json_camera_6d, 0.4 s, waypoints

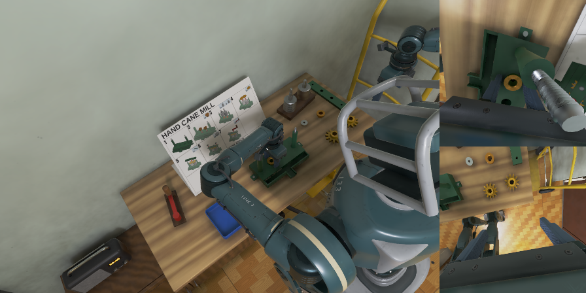R 568 -183 989, 14 56 82, 81 -54 23, 110. L 207 54 1164, 14 56 82, -59 -61 52, 45. Base. Camera 1053, -14 -56 -82
{"right": {"position": [0.568, -0.183, 0.989], "rotation": [-0.572, -0.630, 0.525, 0.809, -0.540, 0.234], "gripper": 0.110}, "left": {"position": [0.207, 0.054, 1.164], "rotation": [-0.792, 0.556, -0.251, -0.595, -0.613, 0.520], "gripper": 0.045}, "base": [0.000, 0.000, 0.000]}

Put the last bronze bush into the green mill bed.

{"right": {"position": [0.568, -0.183, 0.989], "rotation": [-0.572, -0.630, 0.525, 0.809, -0.540, 0.234], "gripper": 0.110}, "left": {"position": [0.206, 0.051, 1.160], "rotation": [-0.793, 0.556, -0.251, -0.594, -0.612, 0.522], "gripper": 0.052}, "base": [0.000, 0.000, 0.000]}
